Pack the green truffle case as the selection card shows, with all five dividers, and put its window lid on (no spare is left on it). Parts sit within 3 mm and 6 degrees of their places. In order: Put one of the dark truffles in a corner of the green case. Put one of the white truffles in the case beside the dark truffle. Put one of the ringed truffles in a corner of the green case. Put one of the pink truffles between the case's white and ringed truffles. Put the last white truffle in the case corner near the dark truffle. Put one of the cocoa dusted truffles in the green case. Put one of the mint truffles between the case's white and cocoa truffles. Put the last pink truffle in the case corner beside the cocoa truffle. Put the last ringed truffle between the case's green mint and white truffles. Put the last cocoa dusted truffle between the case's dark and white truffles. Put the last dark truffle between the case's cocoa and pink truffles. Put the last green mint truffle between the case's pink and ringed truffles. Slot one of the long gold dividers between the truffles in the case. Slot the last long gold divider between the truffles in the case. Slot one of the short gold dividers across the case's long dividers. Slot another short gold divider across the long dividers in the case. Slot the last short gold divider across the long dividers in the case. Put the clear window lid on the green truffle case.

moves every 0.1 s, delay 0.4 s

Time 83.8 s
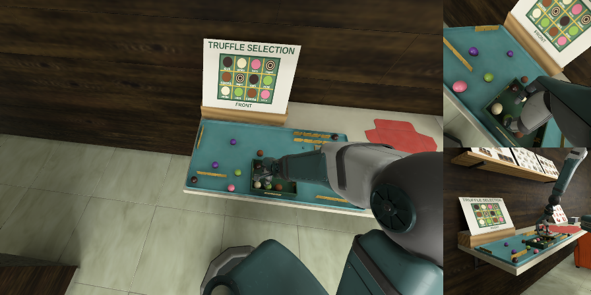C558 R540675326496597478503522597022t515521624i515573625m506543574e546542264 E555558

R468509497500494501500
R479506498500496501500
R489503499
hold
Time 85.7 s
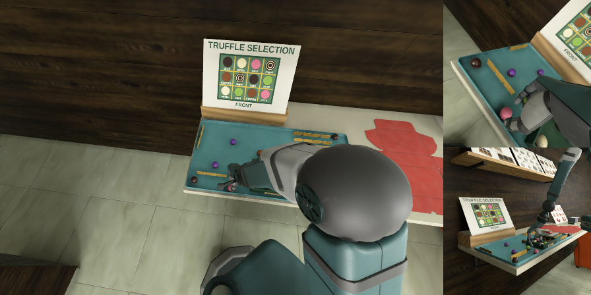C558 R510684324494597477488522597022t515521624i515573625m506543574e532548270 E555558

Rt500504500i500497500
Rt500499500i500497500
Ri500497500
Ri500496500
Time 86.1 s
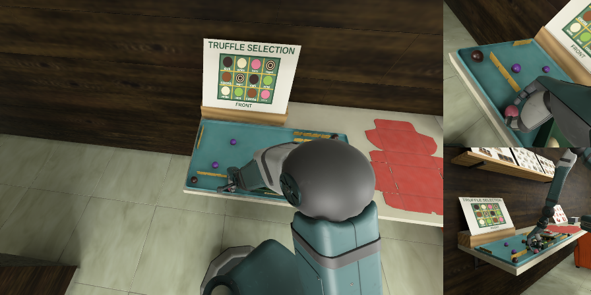C558 R509692324494597477488522597017t515525624i515570625m506543574e530554276 E555558

Rt500501500i499500500
R501495500t500506499i500497499m500500498
R501487500t501508499i501496499m500500497
R501474500i501494499m500500497
R503465500500501500500m500500497
R512467500500503500500t500505499m500500497
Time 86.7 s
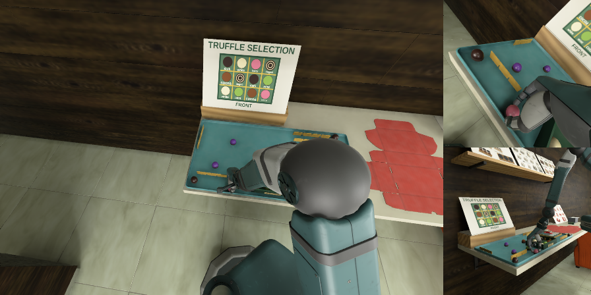C558 R509693324494597477488522597016t515525624i515567625m506543574e530554276 E555558

R524474500500506500500i501493499m500500497
R537485501499509500500t500506499m500500497
R547493502499512500500
R551497502500513500500m500500497
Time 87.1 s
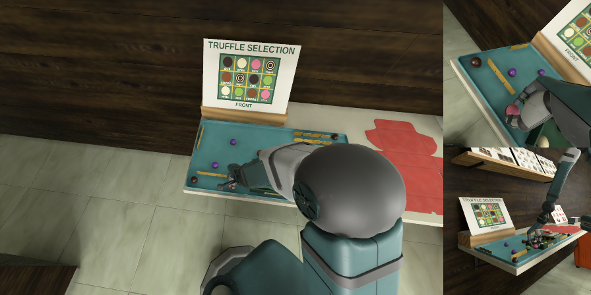C558 R510683324494597477488522597013t515528624i516567625m507544571e532548269 E555558

R553497502500513500500
R554499501500513499500
R555501501500513499500
R555504502500513500500
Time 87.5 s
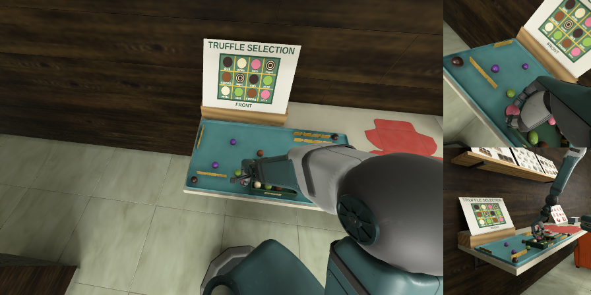C558 R524675325491597478501523597013t515527624i516566626m507544567e540542264 E555558

R554507502500513500500
R550509501500512500500
R545510501500510499500
R534508501500507499500
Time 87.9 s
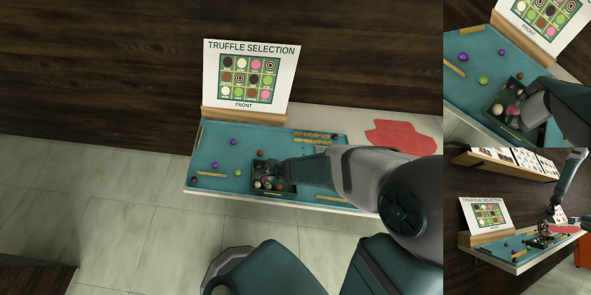C558 R546675325486597480521522595012t515527624i516566626m507544565e549541263 E555558

R522506500500505500500
R511503499
R505501499
hold
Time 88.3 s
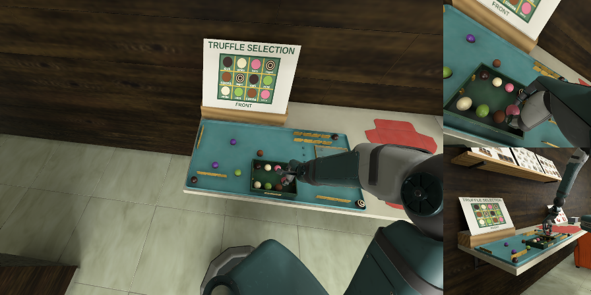C558 R566678326483597483538523590012t515527624i516566626m507544565e558544266 E555558

hold
hold
hold
R500507499
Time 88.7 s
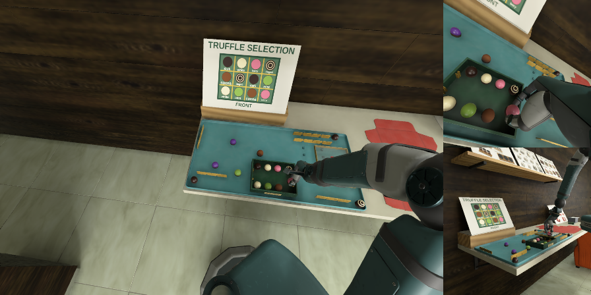C558 R571680326482597483542523588012t515527624i516566626m507544565e561545267 E555558

R499515499
R499522500
R500526500
R500520499
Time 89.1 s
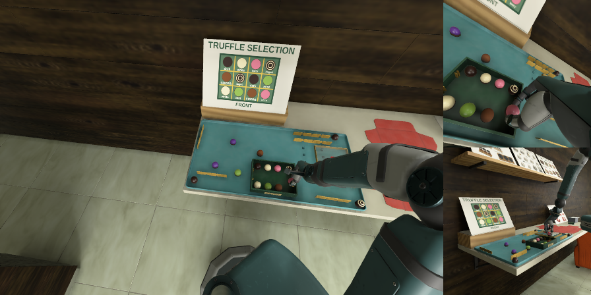C558 R572680326482597483542523588012t515527624i516566626m507544565e561545267 E555558

R500512499t501505499i500496499m500501500
R500505499t500502500i500499500
Rt500499500i500501500m500499500
Rt500497500i500503500m500499500
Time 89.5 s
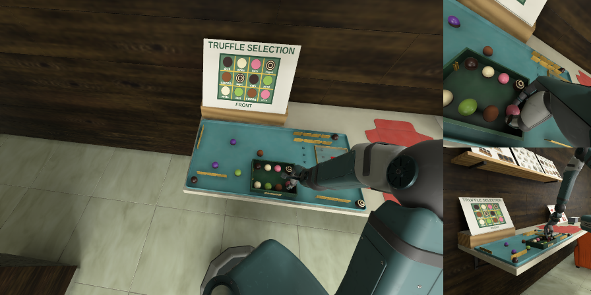C558 R571690326482597483542523588012t515527624i516566626m507544565e563551273 E555558

Rt500496500i500504500
hold
Rm500500502
Rm500500506
R500500500500499500500m500500506
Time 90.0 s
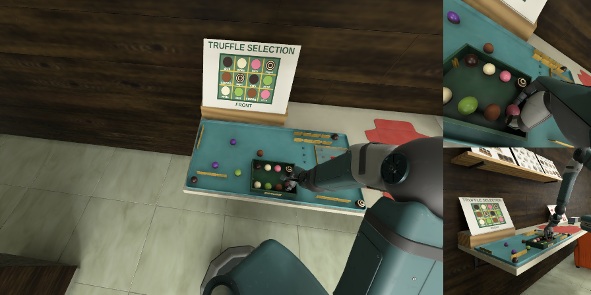C558 R571692326482597483542523588015t515526625i516568626m507543565e563553275 E555558

R500499501498498499500m500500506
R499497501496496499500i499500500
R498496502492492499500
R497496504489490499500m500501501
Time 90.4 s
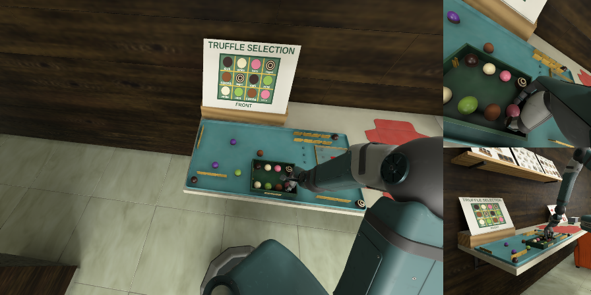C558 R571692326482597483542523588019t515523625i516571626m507543567e563553275 E555558

R497497504488489500500
R497498502488489500500
R498499499487492502500
R499499496487497503500
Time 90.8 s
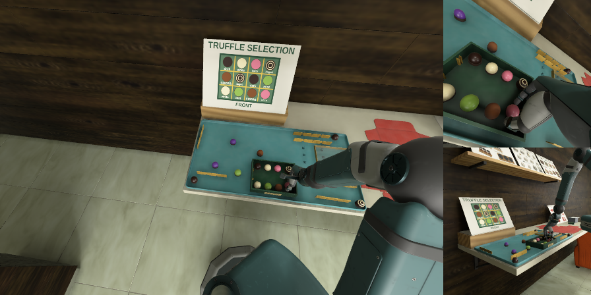C558 R571691326485596476536528589019t515523625i515571626m507543573e563553275 E555558

R501499494490500502500
R501500493494500501500
R500500495497500501500
hold
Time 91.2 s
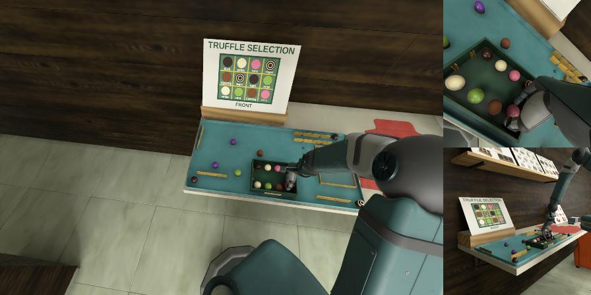C558 R570690326489589456522545587020t515523625i515571626m507544574e562555278 E555558

hold
hold
R500495500502500499500
R500489500505500499500
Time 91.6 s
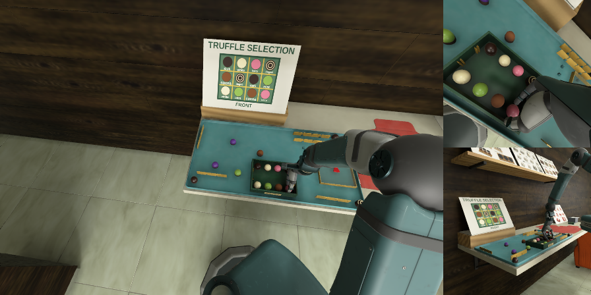C558 R570689323487584447520554581020t515523625i515571626m507544574e563556279 E555558

R500481500509500498500
R500474500513500497500
R500473498516500496500
R502477497516499496500t500498500i500502500
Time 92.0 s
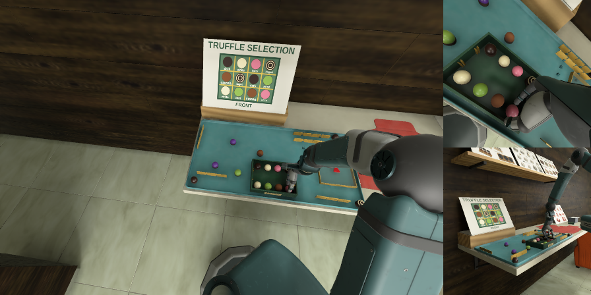C558 R570688323487585449521553582020t515523625i515571626m507544574e563555278 E555558

R510484495512498495500
R520490494508497495500
R532496492503496494500
R542501490500494492500
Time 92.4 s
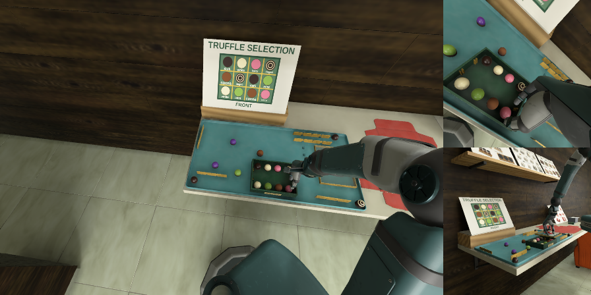C558 R571678324492594468523533591020t515523625i515571626m507544574e560546268 E555558

R548503489498493492500
R550503488497492491500
R551503487497492491500
R552503487497493491500
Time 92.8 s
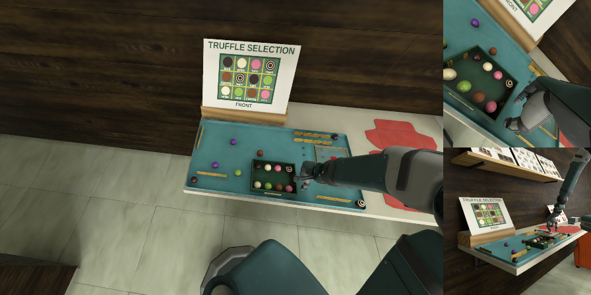C558 R581674321502597477520522595023t515521625i515573626m507544574e562541261 E555558

R552504487497495492500
R552506487497497493500
R552508487498500495500
R552509487498503496500
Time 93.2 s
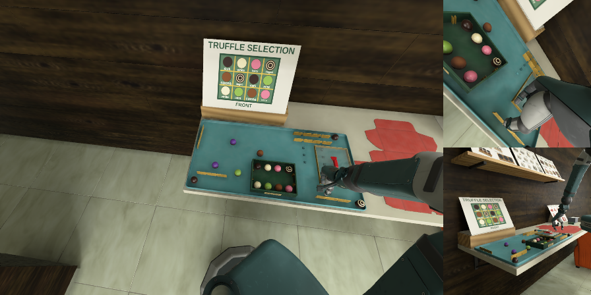C558 R603676316517595474512524596023t515521625i515573626m507544574e570543260 E555558

R549510487499505498500
R543510489499506499500
R531508492500505499500
R520505494500503499500
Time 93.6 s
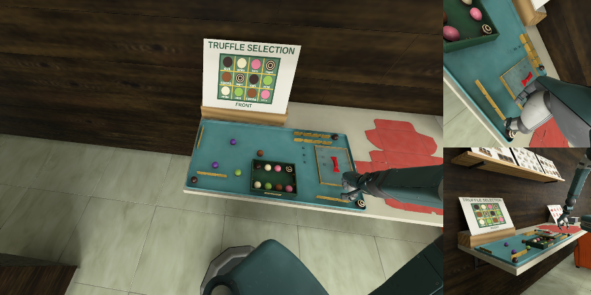C558 R625678311526592471512527596023t515521625i515573626m507544574e580547260 E555558

R510502496
hold
hold
hold
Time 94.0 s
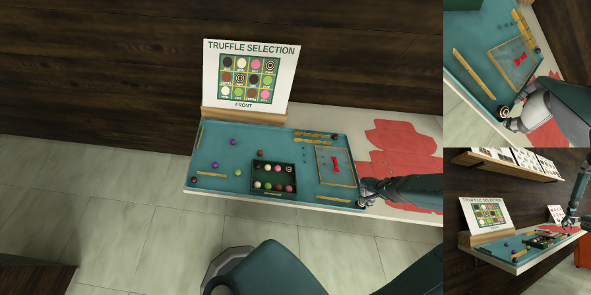C558 R640682307525591468519528594023t515521625i515573626m507544574e589552260 E555558

R500506500
R500513500
R499520501
R499522501t500506500i500493500
R500517500
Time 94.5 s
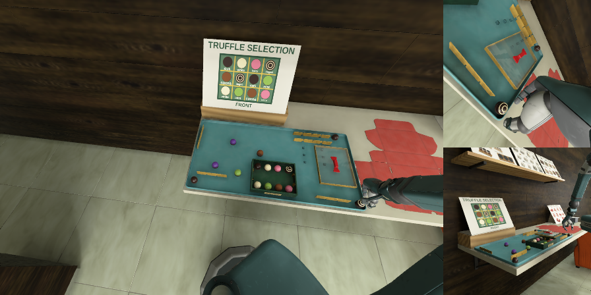C558 R642683306525591468520528594023t515521625i515573626m507544574e591553260 E555558

R500510500t500506500i500493500
R500504500t500505500i500493500
R499502500t500502499i500497499
Rt501506498i501494498m500500499
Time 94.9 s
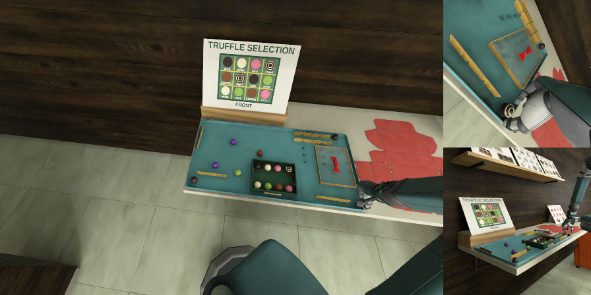C558 R642690306525591468520528594021t515522625i515572626m507544574e594558263 E555558

Rt501508498i501493498m500500497
R500500500t502508498
R500494500t502507499m500500497
R500487500m500500497
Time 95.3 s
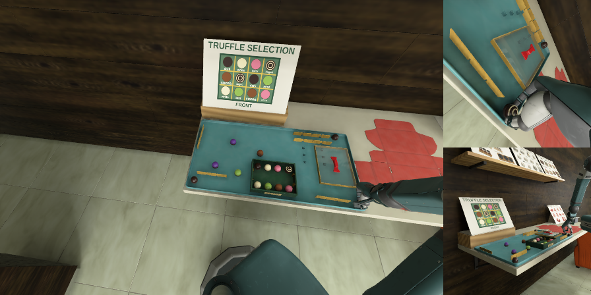C558 R642693306525591468520528594014t514526625i515566626m507544574e595560264 E555558

R499474500m500500497
R496465500
R487467503500498500500m500500497
R477475507500495500500
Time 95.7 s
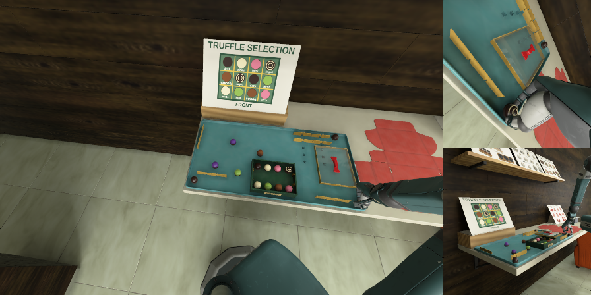C558 R642692306525591468520528594013t515526624i515565626m507544571e594559264 E555558

R464486511500492500500
R455494514500490500500t500507498m500500498
R451498516500489501500
R450498516500489501500
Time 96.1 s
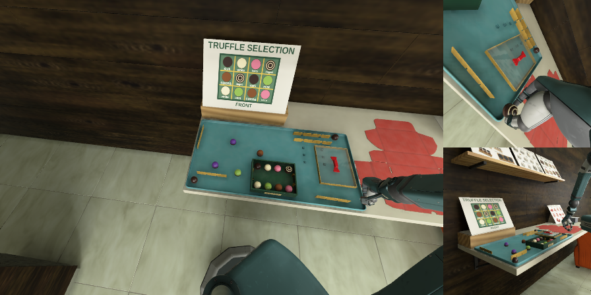C558 R640679307526591469518527594013t515526624i515565626m507544567e588551259 E555558

R450498516500488501500
R449498516500488500500
R448499517500487500500
R448499517500487501500
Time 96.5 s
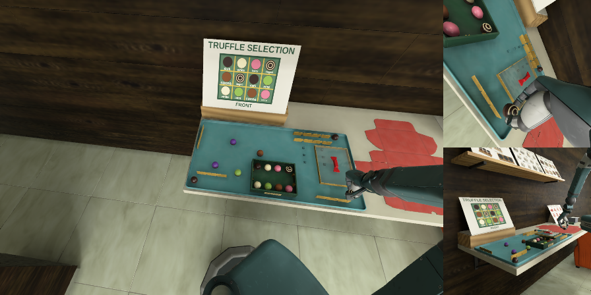C558 R622675313530591473505527596013t515527624i515565626m507544565e579546259 E555558

R448499517500487501500
R448500516500487501500
R447503516500487501500
R447505516500487501500
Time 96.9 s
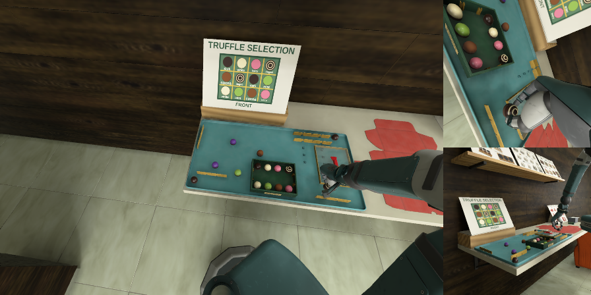C558 R601674320535591479487527595013t515527624i515565626m507544564e569543261 E555558

R448506516500487500500
R449508516500488500500
R452509515500489501500
R456509513500490501500
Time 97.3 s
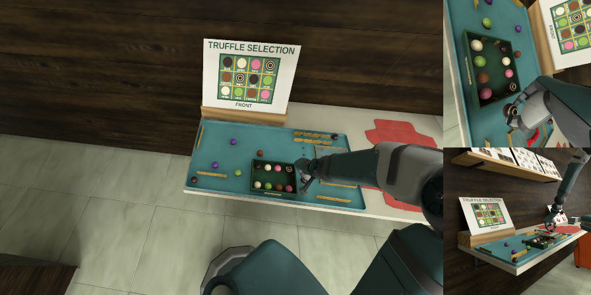C558 R580674327538591485469528591013t515527624i515565626m507544564e560543264 E555558

R467506510501493500500
R479504505501496500500
R489502502
R495500501500499500500
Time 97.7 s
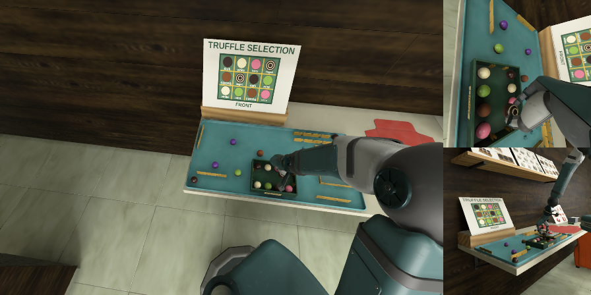C558 R559678334540591492452528583013t515527624i515565626m507544564e552546269 E555558

hold
hold
R500507499
R500515499
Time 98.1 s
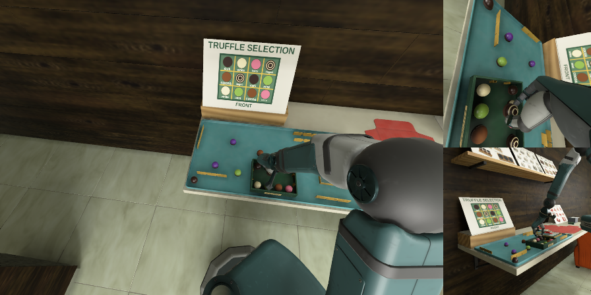C558 R550680337540591496446527580013t515527624i515565626m507544564e547548272 E555558

R500523500
R500526500
R500520499
R500511499t500505499i501495498
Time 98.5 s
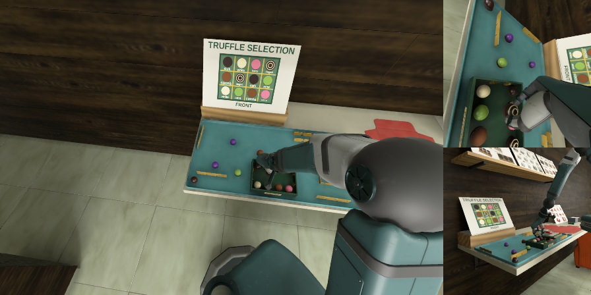C558 R549681337540591496446528579013t515527624i515565626m507544564e547548273 E555558

R500504500t500502500i500498500
R500501500t500499500i500501500
Rt500497500i500503500
Rt500496500i500504500
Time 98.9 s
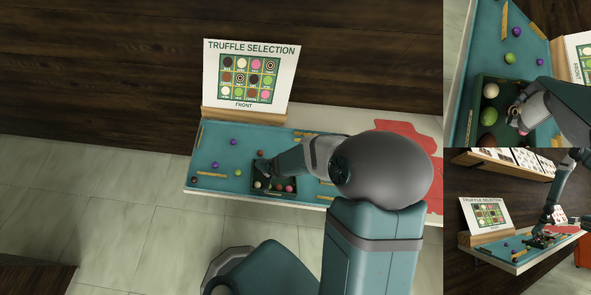C558 R550690336540591496446528579013t515527624i515565626m507544564e547554279 E555558

hold
Rt500499500i500503500m500500502
Rt500501500m500499505
Ri500501500m499500506
Rm499500506
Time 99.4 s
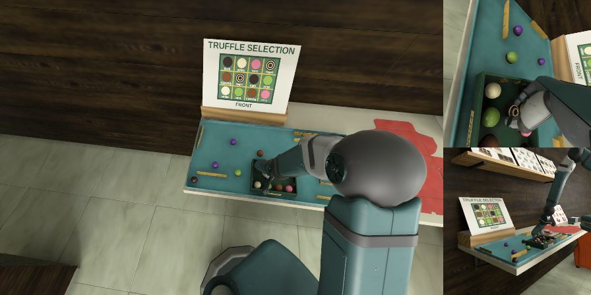C558 R550692336540591496446528579019t515523624i515569626m507544564e547555280 E555558

Ri500499500m500500505
Rm500500502
Rm500500502
R500499500
